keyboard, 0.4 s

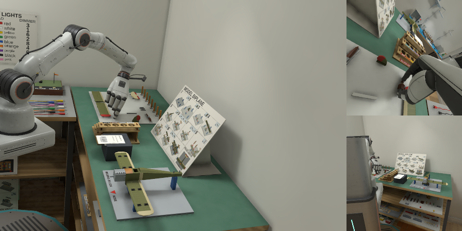R -192 765 1773, -20 98 -5, 6 -3 -100, 16, tips 20 39 177, 22 91 178, 9 62 95, -14 58 84, -30 58 76. Base. Camera 793, 6 38 92, 99 -16 0

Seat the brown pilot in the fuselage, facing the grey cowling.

> d5 r1 w5 k1 q6 x15 middle 0 1 -3 ring 0 1 -2 little 0 1 -1
